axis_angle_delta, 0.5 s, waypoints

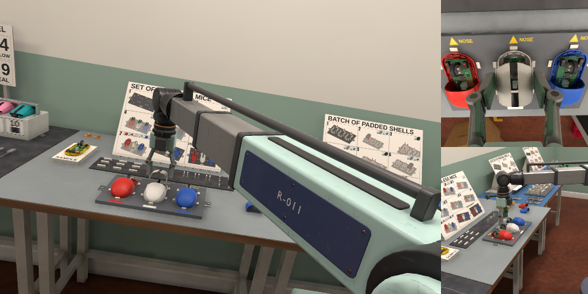R 439 -638 868, 0 0 -100, -100 -2 0, 52. Camera 290 207 1275, -2 -94 -33, -99 -3 16

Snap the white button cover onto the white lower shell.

position: 0.0 0.1 -1.5; rotation: 0.55 0.01 -0.84 0.8; gripper: 4.3
